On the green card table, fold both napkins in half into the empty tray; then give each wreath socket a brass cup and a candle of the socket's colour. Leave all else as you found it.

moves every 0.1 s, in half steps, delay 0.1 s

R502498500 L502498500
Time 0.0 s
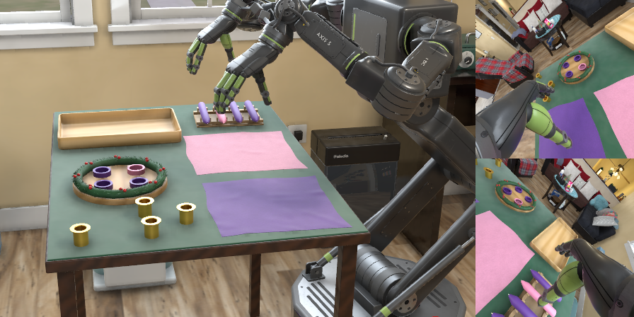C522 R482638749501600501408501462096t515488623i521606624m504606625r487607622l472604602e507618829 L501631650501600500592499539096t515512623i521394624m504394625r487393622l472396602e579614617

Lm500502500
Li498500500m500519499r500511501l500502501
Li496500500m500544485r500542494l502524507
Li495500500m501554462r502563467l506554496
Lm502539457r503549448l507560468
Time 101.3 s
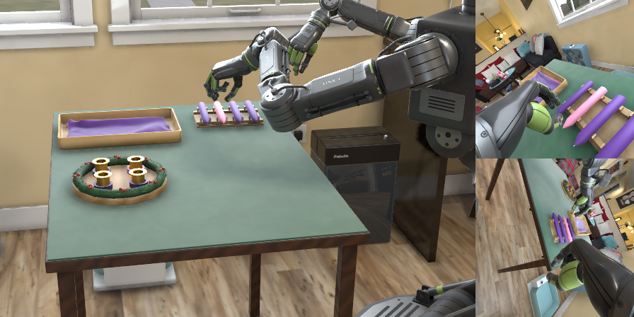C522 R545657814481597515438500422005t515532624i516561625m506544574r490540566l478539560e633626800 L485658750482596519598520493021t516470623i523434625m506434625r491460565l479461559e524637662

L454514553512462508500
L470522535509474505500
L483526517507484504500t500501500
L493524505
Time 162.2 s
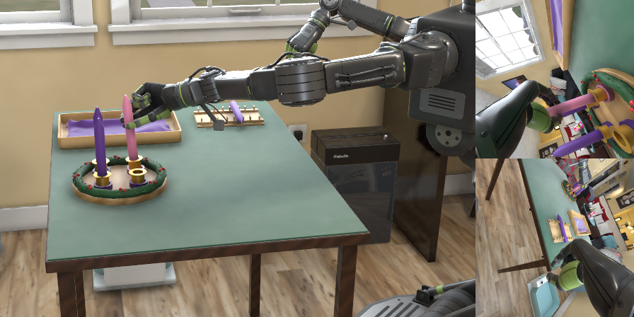C522 R545657813481597515438500422005t515532624i516561625m506544574r490540566l478539560e632626799 L435647661419542459545501411013t515467624i523438625m507440625r490457556l478458551e528604601

L518502500500500516500
L517504502500500516500
L513504501498500511500
L507504501
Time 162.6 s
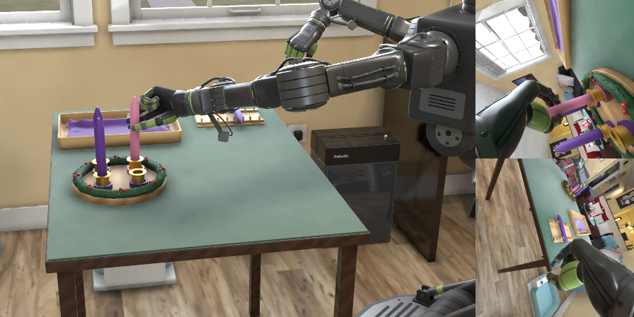C522 R545657813481597515438500422005t515532624i516561625m506544574r490540566l478539560e632626799 L438648661415533459545505411013t515467624i524438625m506440625r490457556l478458551e529606600

hold
L503500500502500501500
hold
hold
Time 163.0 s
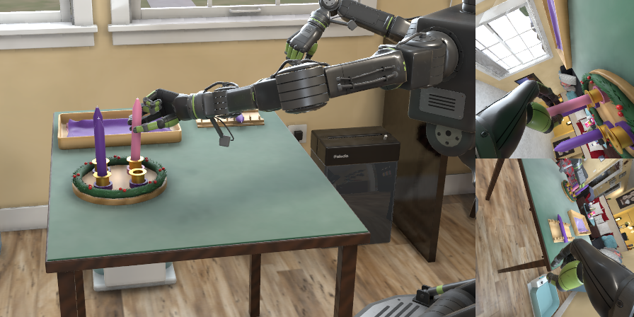C522 R545657813481597515438500422005t515532624i516561625m506544574r490540566l478539560e632626799 L439649662414530459545506411013t515467624i524438625m506440625r490457556l478458551e529606600

hold
L503504500
L503512500
L503514500
L502512501t502486495i499509497m500506497
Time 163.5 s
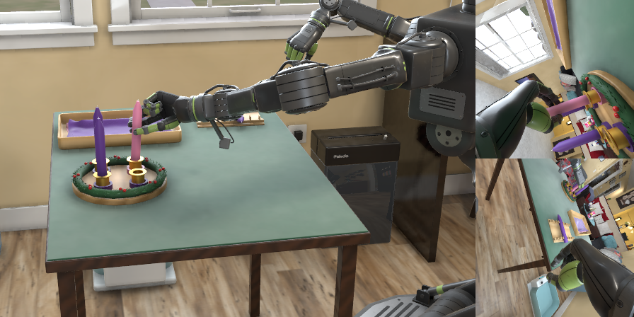C522 R545657813481597515438500422005t515532624i516561625m506544574r490540566l478539560e632626799 L439651661414530459545507411013t515467624i524438625m506440625r490457556l478458551e529607600

L502508501t501495498i499503499m500502499
Lt500501500i500499500m500499500
Lt500503500i500497500m500497500
Lt500504500i500495500m500495500
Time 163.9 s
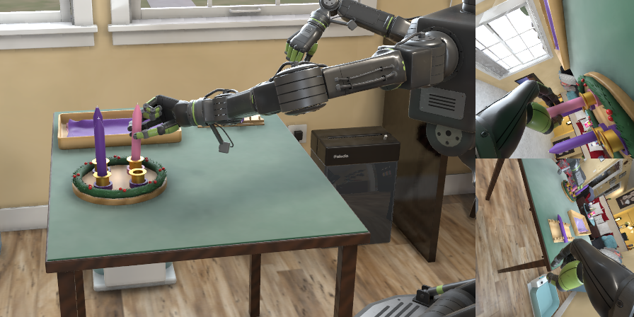C522 R545657813481597515438500422005t515532624i516561625m506544574r490540566l478539560e632626799 L439653662414530459545507411016t515469624i524437625m506439625r490457556l478458551e529607601

L503498500t501507500i500493500m500491500r500502504l500502504
Li500495500m500494500l500501503
Lt500503501i500498500r500502506l501502505
L504494501l501500503
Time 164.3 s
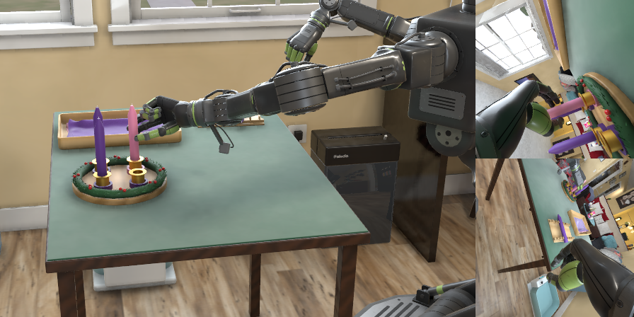C522 R545657813481597515438500422005t515532624i516561625m506544574r490540566l478539560e632626799 L439654661414530459545507411028t515474624i524431625m506432625r490458558l478460553e529607601

L509492502r500500504l500500503
L515488508r500500502l500500502
L526482515501500498500r500500502
L536476526504498498500t500498500i500499500r500501502l501501502
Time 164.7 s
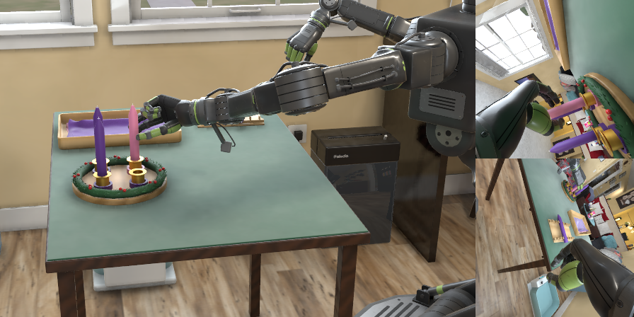C522 R545657813481597515438500422005t515532624i516561625m506544574r490540566l478539560e632626799 L441652662414530459545507411031t515476625i524430625m506430625r490459564l478460558e529607601

L544476544514492496500t500493499i500502500m500502500l501500501
L550480565524486491500t500499500i500499500m500501500l500500501
L554490584532480488500i500501500e464500562
L553496597539476486500e458500581
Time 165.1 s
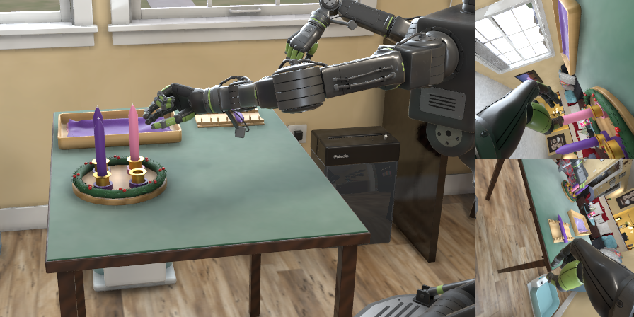C522 R545657813481597515438500422005t515532624i516561625m506544574r490540566l478539560e632626799 L450649671417537458550514414026t515472624i524431625m506432625r490460566l479461559e527607604

L553498603544474486500e460504590
L552500604546474484500e466512596
L552502604547474483500e472512601
L553502603547474483500
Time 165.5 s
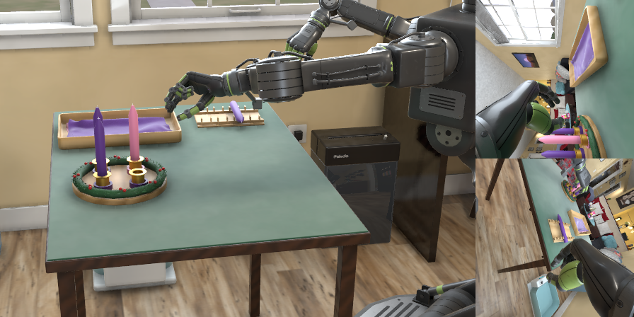C522 R545657814481597515438500422005t515532624i516561625m506544574r490540566l478539560e632626799 L461650693431560459567532433028t515474625i524431625m506431625r490460566l478461559e519608623

L553500603546474484500
L553502603546474484500
L552502602546474484500e502522600
L553502600546474484500e509520599
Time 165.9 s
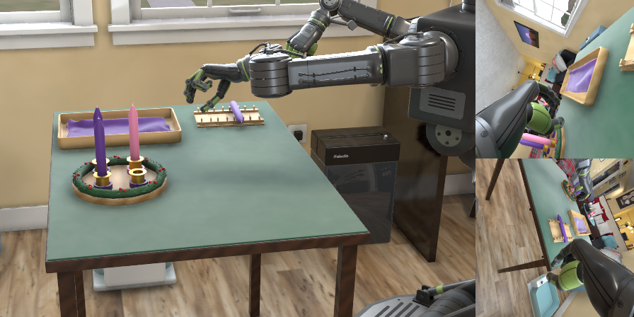C522 R545657814481597515438500422005t515532624i516561625m506544574r490540566l478539560e633626799 L473651717447580472582542461028t515474625i524431625m506431625r490460566l478461559e516613644

L553502600546474484500e516524594
L552504599547474483500e523528592
L552506599547474483500e530530587
L552508596544476486500e534524583
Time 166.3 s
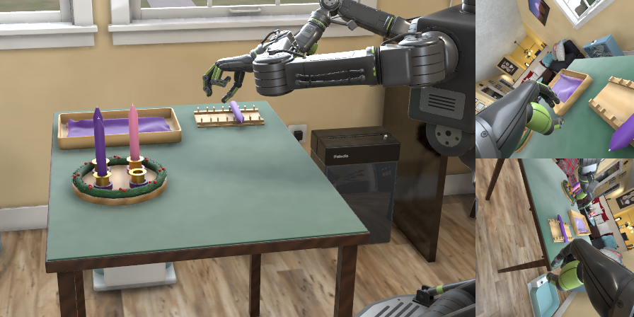C522 R545657814481597515438500422005t515532624i516561625m506544574r490540566l478539560e633626799 L485653740461592493592538493028t515474625i524431625m506431625r490460566l478461559e520618665

L546514583540478487500
L537520567533482489500
L525528544522488493500
L516532524512494495500
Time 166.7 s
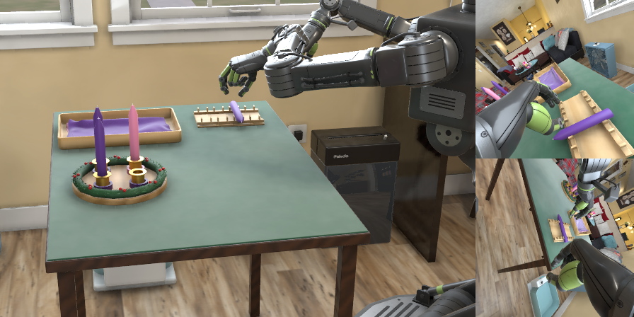C522 R545657814481597515438500422005t515532624i516561625m506544574r490540566l478539560e633626799 L494656758470594513594528517028t515474625i524431625m506431625r490460566l478461559e527623680

L506526508507498498500
L502516501
L500508497500500500500
hold
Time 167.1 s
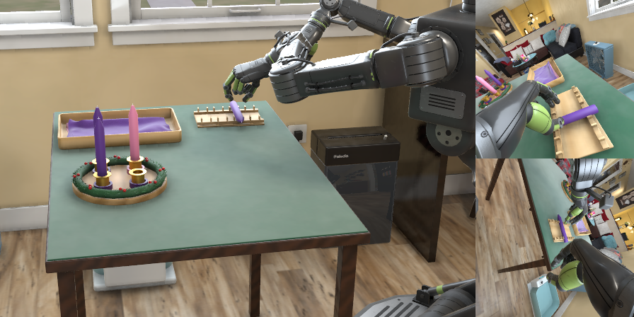C522 R545657814481597515438500422005t515532624i516561625m506544574r490540566l478539560e633626799 L497663763472594520594523524028t515474625i524431625m506431625r490460566l478461559e530627683

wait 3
L500498497
hold
L498500496
L497500495
hold
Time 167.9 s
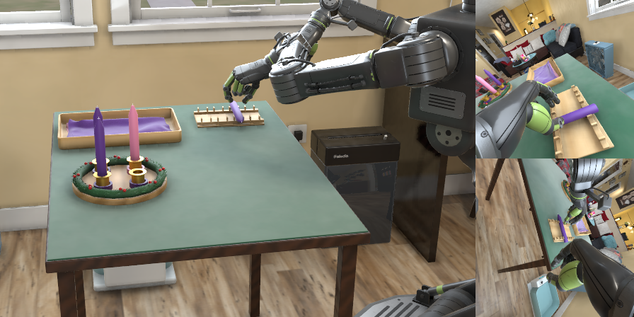C522 R545657814481597515438500422005t515532624i516561625m506544574r490540566l478539560e633626799 L497663763472594520594523524028t515474625i524431625m506431625r490460566l478461559e530628683

hold
hold
L503504497
L504512495
L505522494
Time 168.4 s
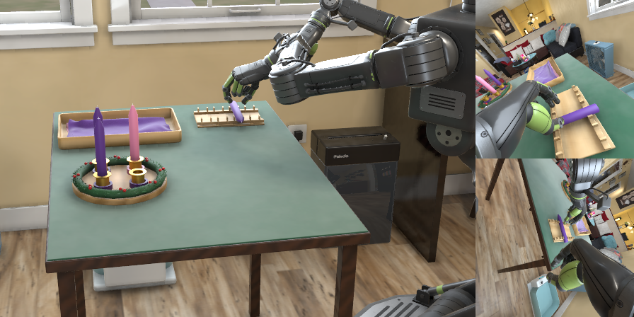C522 R545657814481597515438500422005t515532624i516561625m506544574r490540566l478539560e633626799 L497664763472594520594523524028t515474625i524431625m506431625r490460566l478461559e530628683

L504528495502500501500
L503532497
L503530497
L501522498
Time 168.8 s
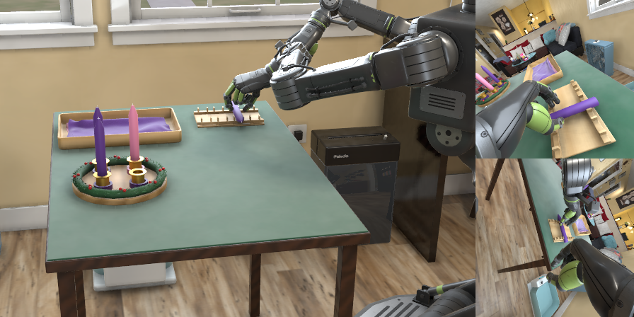C522 R545657814481597515438500422005t515532624i516561625m506544574r490540566l478539560e633626799 L497670762471594520594524524028t515474625i524431625m506431625r490460566l478461559e531631682

L501512498t500494500i500505500m500505500e502500501
L500504497i500509500
Lt500494500i500504500m500505500
Lt500496500i500502500m500500499
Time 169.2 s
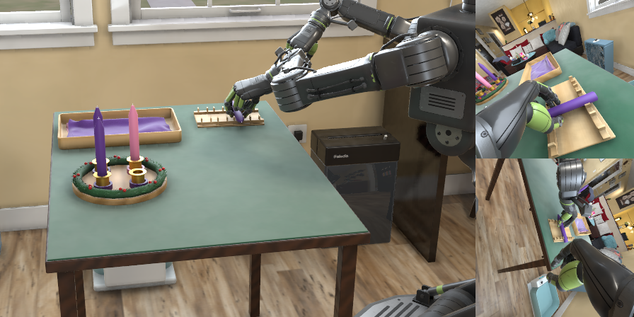C522 R545657814481597515438500422005t515532624i516561625m506544574r490540566l478539560e633626799 L497674762471594520594524524020t515470625i524436625m506435625r490460566l478461559e531632682

Lt501485495i499506498m500507497r500499499l500500499
Lt503471487i498514495m499514494r500500497l501500497
L501496498t505463480i497520492m499519491
L501490498t505464481m499519491r500500497l501499497
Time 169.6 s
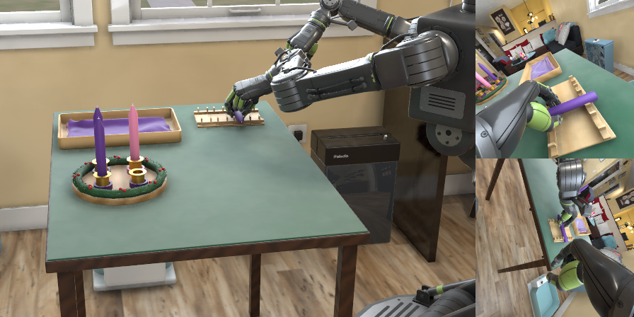C522 R545657814481597515438500422005t515532624i516561625m506544574r490540566l478539560e633626799 L497674762471594520594524524016t515467624i524437625m507436625r490460565l478461559e531632682

L501482498t505464482i496521492m498520491r500500497
L500466497l500500498
L498450493t505465482m499519491r500500497l500500498
L493440481496504502500t504466483i499520492m502516492l500500498
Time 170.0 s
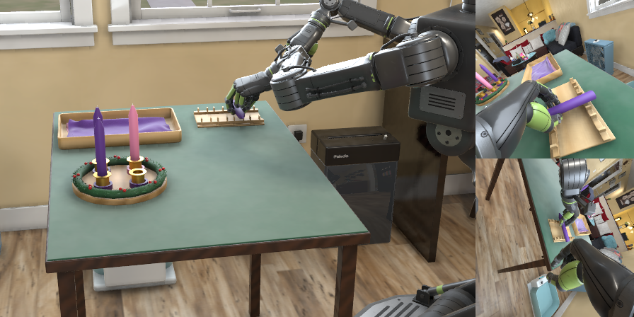C522 R545657814481597515438500422005t515532624i516561625m506544574r490540566l478539560e633626799 L497670762471594520594524523014t515466624i522437625m504438625r491460561l479460555e530631682

L485438463488510505500t503468484i499519492m501515493r499499497l500499498
L476448439479516508500t502469486i498518493m499514494l500499498e464462450
L468460418472522510500t502470487i498517494m499514494
L460470403468526512500t502471487i499516494r500499499l500499499
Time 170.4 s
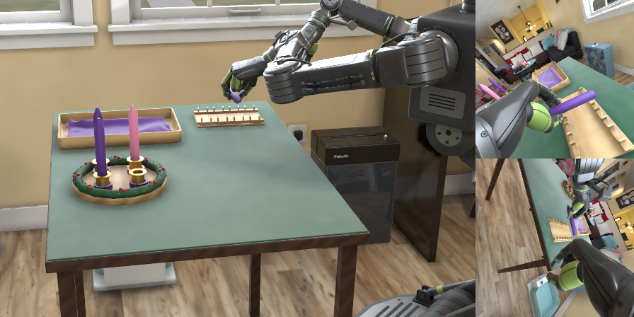C522 R545657814481597515438499422005t515532624i516561625m506544574r490540566l478539560e633626799 L494658755469594514595529514015t516467624i523437625m505438625r490459557l479459552e525624675

L456476395464528514500l500499499
L458480391463530515500t501472488m500513494r500498499e475468393
L459480392464530514500t501473489i497515495e483464389
L458480394464530514500t501474489i497514495e493466390
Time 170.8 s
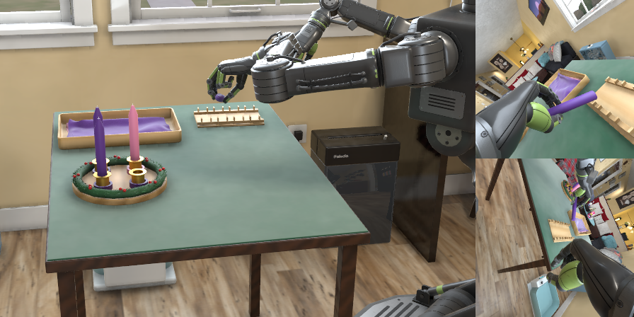C522 R545657814481597515438500422005t515532624i516561625m506544574r490540566l478539560e633626799 L485653732460592497591539486015t515467624i524437625m507437625r490458556l478458551e517618653

L458480394464530514500
L459480392463528515500t502474490m498513495
L459480392463528515500t503474489m498513494
L459480392464530514500t503473489
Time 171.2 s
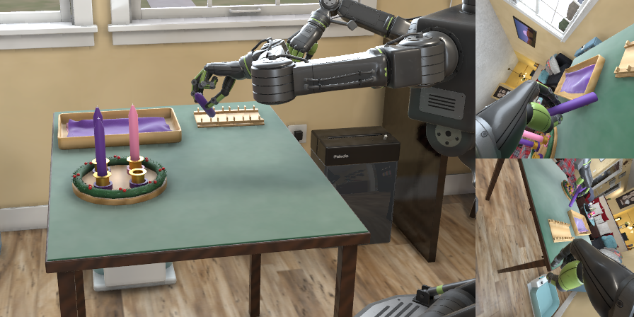C522 R545657814481597515438500422005t515532624i516561625m506544574r490540566l478539560e633626799 L476649711450585484582540459015t515467624i524438625m507437625r490457556l478458551e518611628

L459482392464530514500
L459482392463530515500t503470487i498516494m500515493
L459480392463530515500
L459480392463530515500
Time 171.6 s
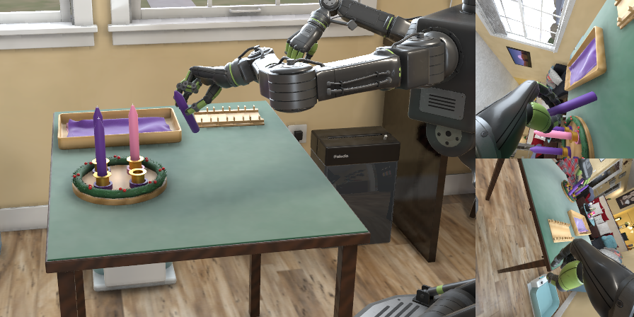C522 R545657813481597515438500422005t515532624i516561625m506544574r490540566l478539560e633626799 L465645684435572474563531429015t515467624i523438625m506437625r490457556l478458551e526608605

L458480391464528514500
L459482392464528514500
L459484395466528515500
L457490409471524512500
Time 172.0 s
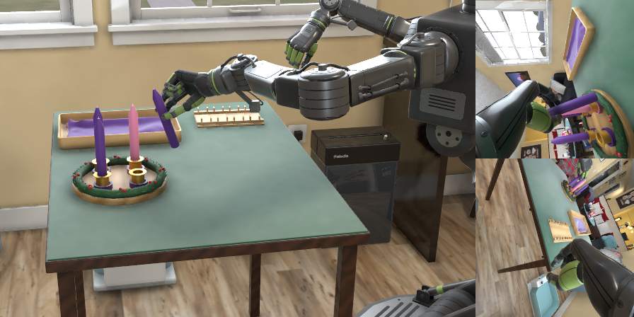C522 R545657813481597515438500422005t515532624i516561625m506544574r490540566l478539560e632626799 L455641660422557472543514411015t515467624i524438625m507437625r490457556l478458551e540605587

L457496428476520509500
L462502453485512505500
L467508471492506503500
L477508487
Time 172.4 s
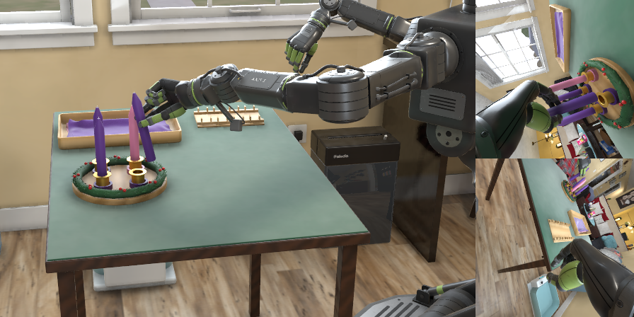C522 R545657813481597515438500422005t515532624i516561625m506544574r490540566l478539560e632626799 L445640644415546475529500404015t515467624i524438625m507437625r490457556l478458551e546604582

L487506494t504471488m499514494
hold
hold
hold
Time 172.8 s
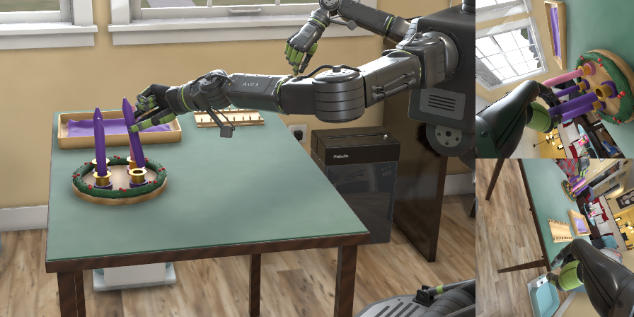C522 R545657813481597515438500422005t515532624i516561625m506544574r490540566l478539560e632626799 L441642642415545475528499404015t515467624i524438625m507437625r490457556l478458551e544605583

hold
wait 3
L505496504
hold
hold
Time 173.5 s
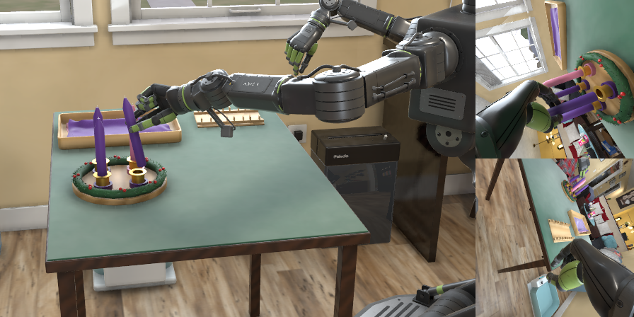C522 R545657813481597515438500422005t515532624i516561625m506544574r490540566l478539560e632626799 L441642642415545475528499404015t515467624i524438625m507437625r490457556l478458551e544605583

hold
L502498501
L500500503
L497504503
L497508503
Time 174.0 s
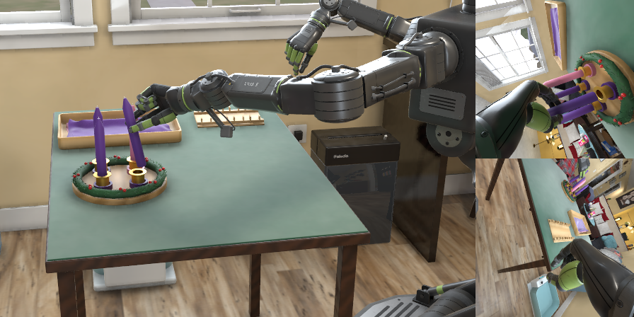C522 R545657813481597515438500422005t515532624i516561625m506544574r490540566l478539560e632626799 L441642642415545475528499404015t515467624i524438625m507437625r490457556l478458551e544605584

L500510503
L502510501
L502508501
L503504500
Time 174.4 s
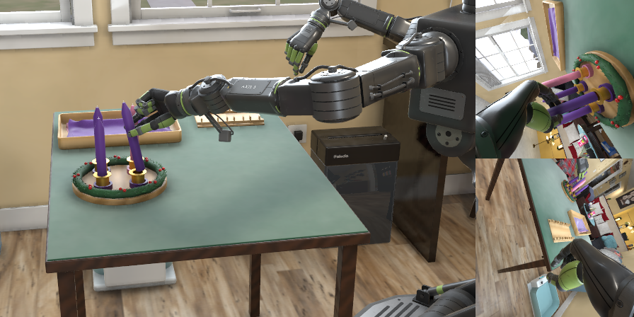C522 R545657813481597515438500422005t515532624i516561625m506544574r490540566l478539560e632626799 L440645643415545475528499404015t515467624i524438625m507437625r490457556l478458551e543605584

L503500500
L503500500
L502500501
L500500500
